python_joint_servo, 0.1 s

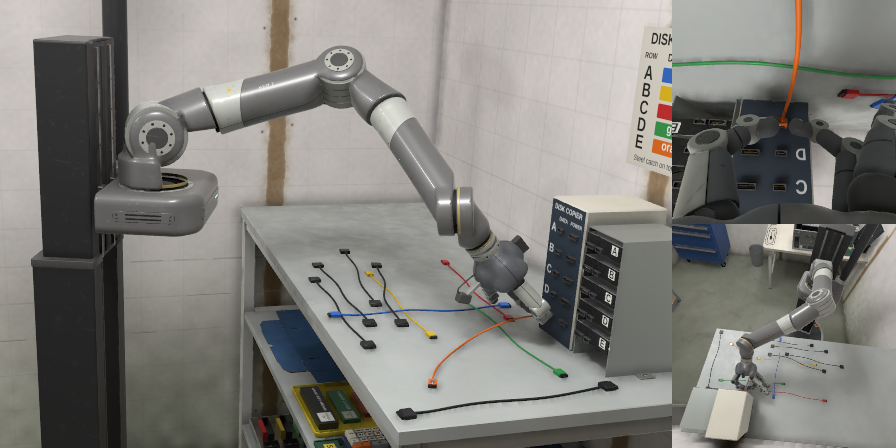R joints -14 68 -51 87 95 65 148, 817 -143 51, 64 20 -74, -30 95 0, 11, tips 0 -18 158, 30 122 160, 0 16 161, -30 122 159. Torso joints 773. Base. Camera 432 -1663 613, 0 97 -26, 100 1 5
arm.servo_j([-0.250, 1.187, -0.897, 1.524, 1.660, 1.127, 2.586])
arm.gripper.move(0.011)
arm.move_thumb(0.000, -0.018, 0.158)
arm.move_index(0.030, 0.122, 0.160)
arm.move_middle(0.000, 0.016, 0.161)
arm.move_ring(-0.030, 0.122, 0.159)
torso.move(0.773)
base.move(0.000, 0.000, 0.000)

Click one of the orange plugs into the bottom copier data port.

arm.servo_j([-0.251, 1.189, -0.895, 1.525, 1.662, 1.123, 2.584])
arm.gripper.move(0.004)
arm.move_thumb(0.000, -0.016, 0.158)
arm.move_index(0.030, 0.125, 0.157)
arm.move_middle(0.000, 0.013, 0.161)
arm.move_ring(-0.030, 0.124, 0.157)
